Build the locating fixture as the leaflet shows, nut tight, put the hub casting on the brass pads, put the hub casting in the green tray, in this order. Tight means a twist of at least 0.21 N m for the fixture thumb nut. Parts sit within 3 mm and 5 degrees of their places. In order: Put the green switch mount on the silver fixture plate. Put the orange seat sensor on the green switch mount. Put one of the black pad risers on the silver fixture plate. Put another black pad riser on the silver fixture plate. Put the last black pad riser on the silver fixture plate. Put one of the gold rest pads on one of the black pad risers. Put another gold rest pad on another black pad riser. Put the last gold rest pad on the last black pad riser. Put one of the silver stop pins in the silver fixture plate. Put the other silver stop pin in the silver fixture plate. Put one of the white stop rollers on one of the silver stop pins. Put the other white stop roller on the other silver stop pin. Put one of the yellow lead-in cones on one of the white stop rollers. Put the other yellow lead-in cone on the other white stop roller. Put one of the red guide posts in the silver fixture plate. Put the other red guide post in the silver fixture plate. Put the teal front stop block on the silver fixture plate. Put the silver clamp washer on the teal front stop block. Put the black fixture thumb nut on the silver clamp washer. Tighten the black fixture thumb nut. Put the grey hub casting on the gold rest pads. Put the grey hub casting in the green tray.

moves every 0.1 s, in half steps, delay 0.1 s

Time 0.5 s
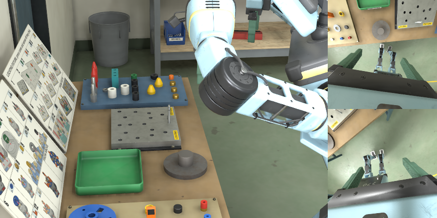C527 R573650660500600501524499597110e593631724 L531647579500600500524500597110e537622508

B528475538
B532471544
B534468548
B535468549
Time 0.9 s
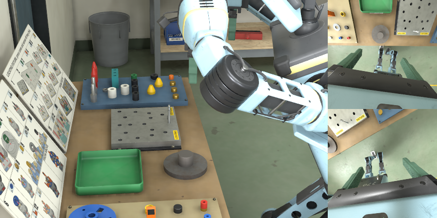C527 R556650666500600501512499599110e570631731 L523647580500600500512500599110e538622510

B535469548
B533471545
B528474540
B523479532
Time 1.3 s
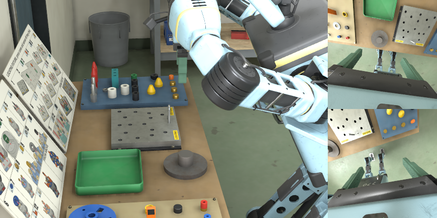C527 R534650670500600500498500600110e539631737 L515647581500600500498500600110e540622513

B516484523
B509491514
hold
hold
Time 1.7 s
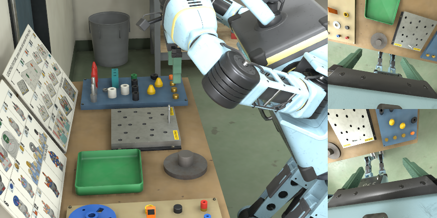C527 R525650671500600500492500600110e523631738 L511647581500600500492500600110e540622515

hold
hold
hold
hold
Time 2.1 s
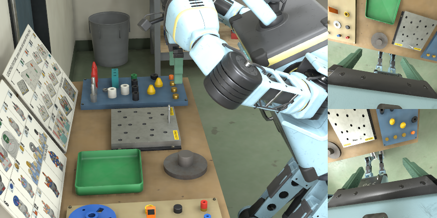C527 R526650670500600501492499600110e523631737 L512647580500600500492500600110e540622515

hold
hold
hold
R488512511e510504517
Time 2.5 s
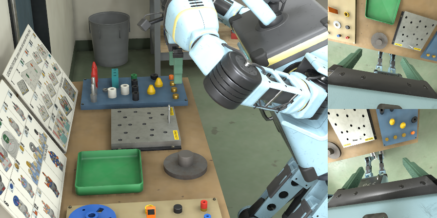C527 R526650670500600501492499600110e523631737 L512647580500600500492500600110e540622515

R474528524e525506534
R460544538e538510550
R447556549500500500472e547514556
R440562556e549516555
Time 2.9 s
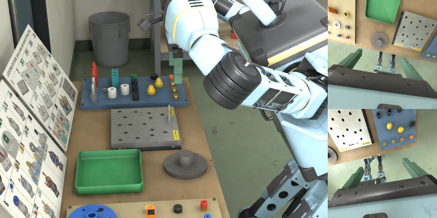C527 R519657676500600501492499600110e527633744 L512647580500600500492500600110e540622515

R438566559499500502460e541530547
R436564558501500503463e530536537
R439568558501500503460
R437566556
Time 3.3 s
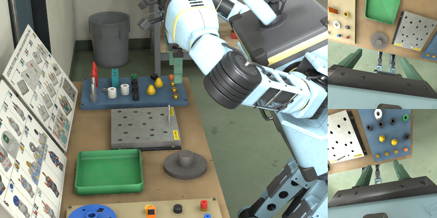C527 R506672689500600501491499600053e536638754 L512647580500600500492500600110e540622515

R436566558
R438568559
R439568558
R437566556
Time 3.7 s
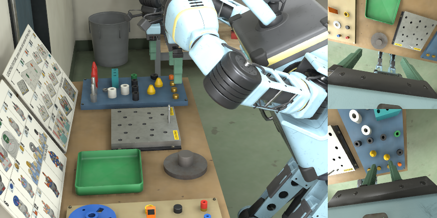C527 R493686702500600500491500600034e540647759 L512647580500600500492500600110e540622515

R437566556
R442566553
R447562546
R464548531e495508497
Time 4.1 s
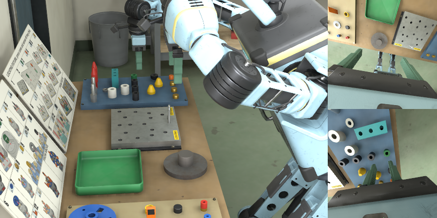C527 R480701714500600501491499600034e541653760 L512647580500600500492500600110e540622515

R480534515
R492516504
R497508501
hold
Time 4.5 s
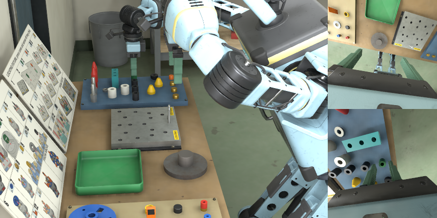C527 R476707717500600501491499600034e540654759 L512647580500600500492500600110e540622515

hold
hold
R501516498
R503534499
R502532501
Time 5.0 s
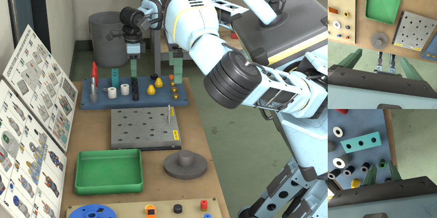C527 R476710717499600501491499600034e540655759 L512647580500600500492500600110e540622515

R500520500
hold
R500502500
R500500500500500500466
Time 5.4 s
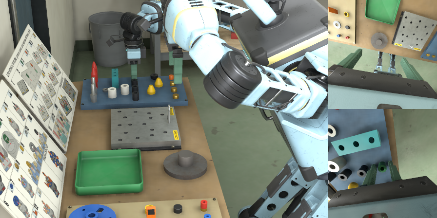C527 R476713717499600501491499600034e540657759 L512647580500600500492500600110e540622515

hold
hold
hold
R500498500
R500484500
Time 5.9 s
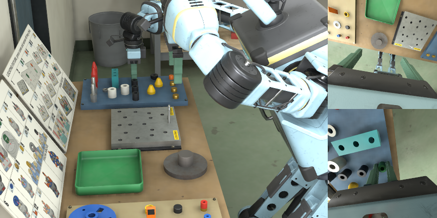C527 R476713717499600501491499600021e540657759 L512647580500600500492500600110e540622515

R500466500
R501450496
R502446487
R506458463
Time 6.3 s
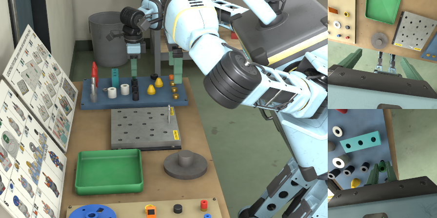C527 R476707717499600501491499600021e540655759 L512647580500600500492500600110e540622515

R508476438
R511490416e465490474
R513496403e458490466
R514500398e453492458
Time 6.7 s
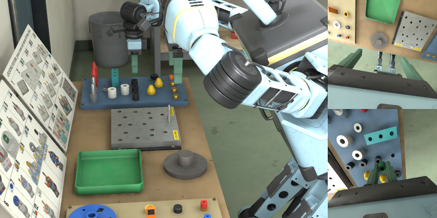C527 R478701705499600501491499600021e535652755 L512647580500600500492500600110e540622515

R514500398498500499500
R514502398
R516504399
R514502398
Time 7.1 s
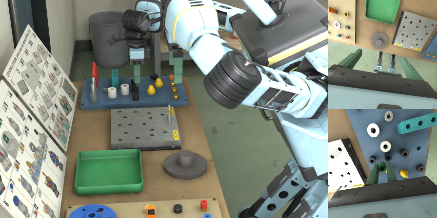C527 R481701682500600501491499600021e524651745 L512647580500600500492500600110e540622515

R514504398e452496431
R514506398e456492429
R516506399
R516506399
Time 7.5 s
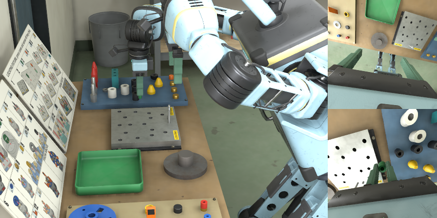C527 R484702660500600501491499600021e514651730 L512647580500600500492500600110e540622515

R514508401
R513510407
R510514417
R508518442
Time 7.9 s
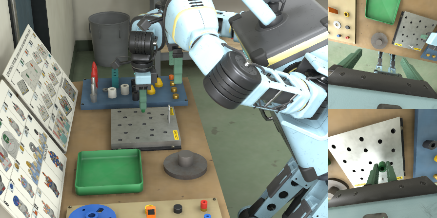C527 R487703639499600501491499600021e507651712 L512647580500600500492500600110e540622515

R505520467
R502512487
hold
hold
